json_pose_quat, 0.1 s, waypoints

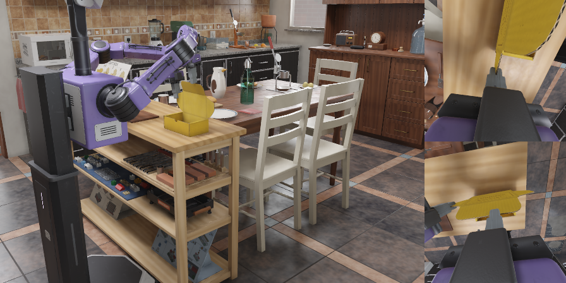R 576 -21 240, 15 0 -99, 0 -100 0, 0. L 596 136 140, -1 -21 -98, -100 0 1, 2. Base. Camera -640 -1480 571, 64 70 -32, 74 -68 -1
{"right": {"position": [0.576, -0.021, 0.240], "rotation": [0.001, -0.997, -0.002, -0.076], "gripper": 0.000}, "left": {"position": [0.596, 0.136, 0.140], "rotation": [0.077, 0.704, -0.703, 0.070], "gripper": 0.002}, "base": [0.000, 0.000, 0.000]}

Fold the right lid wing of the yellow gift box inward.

{"right": {"position": [0.548, -0.022, 0.220], "rotation": [0.002, -0.997, -0.003, -0.071]}, "left": {"position": [0.598, 0.135, 0.140], "rotation": [0.080, 0.705, -0.701, 0.067]}}
